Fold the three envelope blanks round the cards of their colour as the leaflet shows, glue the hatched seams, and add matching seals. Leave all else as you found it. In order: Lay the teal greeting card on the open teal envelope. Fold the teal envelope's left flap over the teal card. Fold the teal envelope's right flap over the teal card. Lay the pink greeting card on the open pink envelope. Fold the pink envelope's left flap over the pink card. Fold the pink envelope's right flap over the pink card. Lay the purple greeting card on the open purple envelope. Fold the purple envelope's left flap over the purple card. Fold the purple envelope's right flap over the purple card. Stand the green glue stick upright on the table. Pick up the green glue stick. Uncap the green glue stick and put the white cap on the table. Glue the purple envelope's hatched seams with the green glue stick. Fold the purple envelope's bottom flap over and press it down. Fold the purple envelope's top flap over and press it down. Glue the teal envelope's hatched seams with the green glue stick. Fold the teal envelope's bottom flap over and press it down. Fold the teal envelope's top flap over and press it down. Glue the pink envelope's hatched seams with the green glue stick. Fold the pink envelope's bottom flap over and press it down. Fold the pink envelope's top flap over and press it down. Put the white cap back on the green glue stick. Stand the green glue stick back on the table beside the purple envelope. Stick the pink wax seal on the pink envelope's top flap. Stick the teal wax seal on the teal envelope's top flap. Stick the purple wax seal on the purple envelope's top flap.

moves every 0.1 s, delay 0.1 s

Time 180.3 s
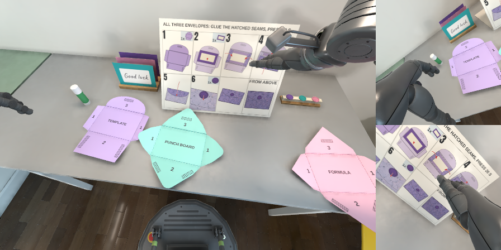C558 R555577325501600491497509600028t556604575i526640601m504653602r482645597l461621587e626542270 L407572291501600500500500400096t515510623i524399625m506396625r490460566l479461560e367576226 E500549

R510508494499481499500 L539504534498500500500t500487500i500511500m500512500
R509508493499481500500 L538504534498500500500t500488500i500511500m500512500
R509508493499482500500 L537504534498500500500t500487500i500511500m500512500
R509508493500482499500 L536504533499500499500t500487500i500511500m500512500
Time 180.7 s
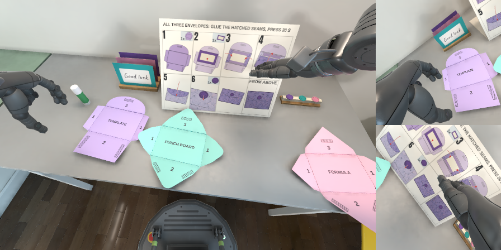C558 R559581322504599490470511595029t556603575i526640601m504653602r482645597l460623585e630546262 L423574305499600495500495400065t515493624i524415626m506412625r490460566l479461560e363541234 E500549

R509508493499482499500 L537505533499500499500t500489500i500512500m500512500e529442543
R508507493499482500500 L537505534499500499500t500491500i500513500m500512500
R508507493499482500500 L537504534499500499500t500491500i500506500m500512500
R509508492499481499500 L526502523499500499500t500491500i500506500m500505500
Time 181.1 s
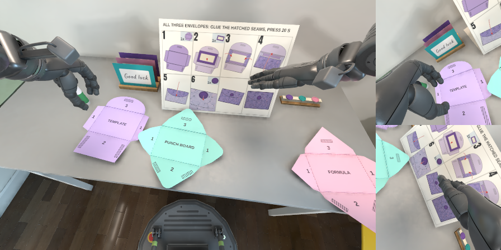C558 R562585319508599491446512583029t556603575i526640601m504653602r482645597l460623585e632548256 L438576320499600492500492400036t515479624i524430626m506427625r490460566l479461560e376513252 E500549

R509507492499481499500 L510500508t500497500m500505500
R507506491499481499500 Lt500497500
R507506491500482499500 Lt500496499i499503499m500504499r500500499l500500499
R507507492499482499500 Lt500499500i500500499m500501500r500499500l501500500
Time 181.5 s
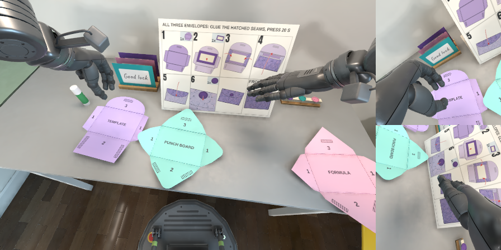C558 R566588316512599492425514564029t556603575i526640601m504653602r482645597l460623585e634549252 L444577326499600491500491400022t515473625i524436626m506435625r490460566l479461560e382507259 E500549

R508508493499482499500 Lt500499500r500499500
R509508493499481500500 Li500499500r500500501
R509507492499481499500
R508506492499482499500
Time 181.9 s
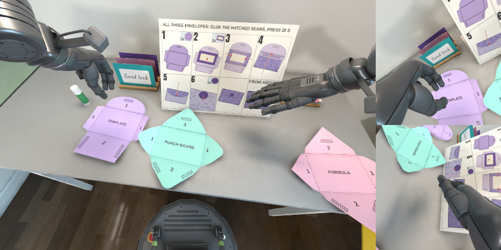C558 R570592313514599495410515541029t556603575i526640601m504653602r482645597l460623585e635551250 L444577326500600491500491400020t515471624i524436625m506436625r490459566l479461560e382508259 E500549

R507507492499482499500e500498500 Lr500500499
R505505495499488499500
hold
R500500499500499500500
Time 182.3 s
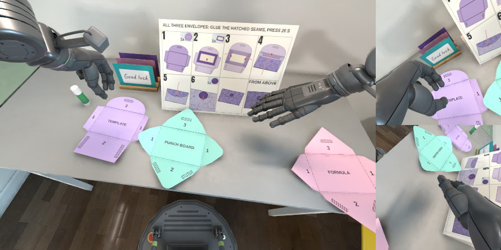C558 R573595311517599497403517518029t556603575i526640601m504653602r482645597l460623585e635550250 L444577326500600491500491400020t515471624i523436625m506436625r490460566l479461560e382508260 E500549

hold
hold
R499498499
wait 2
L500498499
hold
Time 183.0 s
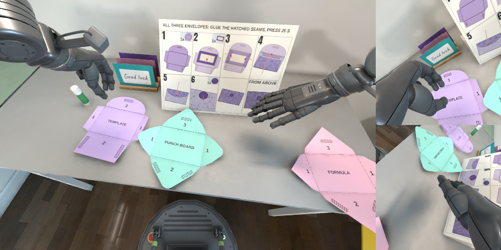C558 R573595311517599497403517517029t556603575i526641601m504653602r482645597l460623585e635551250 L444577326500600491500491400020t515471624i523436625m506436625r490460566l479461560e382508260 E500549

hold
L499499499
hold
B498501497
B490505486
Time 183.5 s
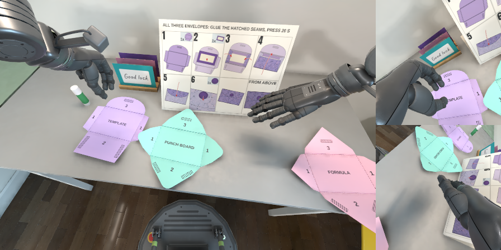C558 R573595311517599497403517517029t556603575i526641601m504653602r482645597l460623585e635551250 L444577326500600491500491400020t515471624i523436625m506436625r490460566l479461560e382508259 E500549

B479510469
B468516452
B460520441
B458522438
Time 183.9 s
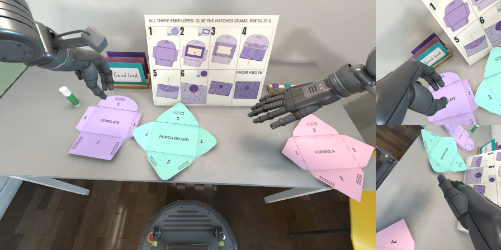C558 R573595310516599497403517517029t556603575i526641601m504653602r482645597l460623585e634550253 L444577325500600491500491400020t515471624i523436625m506436625r490460566l479461560e381508257 E500549

B460521441
B467517450
B476512464
B489506483
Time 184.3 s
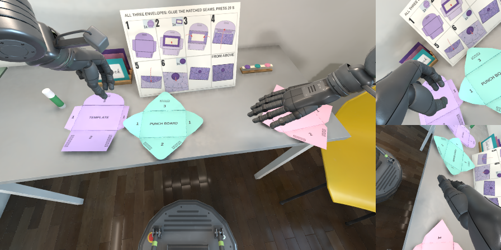C558 R573595311517599498403517517029t556603575i526641601m504653602r482645597l460623585e635551254 L445577326500600492500492400020t515471624i523436625m506436625r490460566l479461560e383508261 E500549

R501501503
hold
hold
hold
